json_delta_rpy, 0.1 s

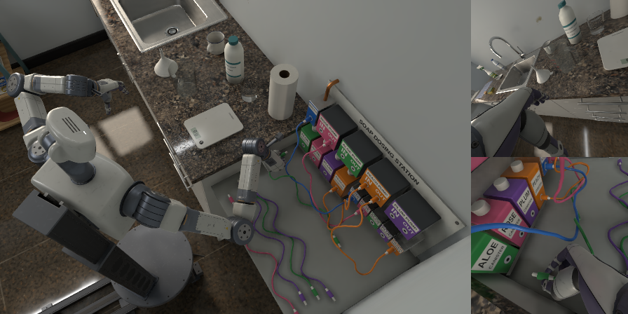R 586 -463 50, 71 5 -70, -41 -79 -47, 3, tips 15 33 124, 16 58 125, 7 44 63, -10 42 56, -22 41 51. L 402 198 272, 0 0 -100, -100 0 0, 96, tips 15 12 123, 21 -106 124, 4 -106 125, -13 -107 122, -28 -104 102. Base. Camera -152 -688 1375, 42 26 -87, 47 -88 -4

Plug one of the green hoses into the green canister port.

{"right": {"position": {"x": 14.8, "y": -9.2, "z": -0.6}, "rotation": {"roll": -0.1, "pitch": -0.3, "yaw": -1.5}, "grip": 0.00}}
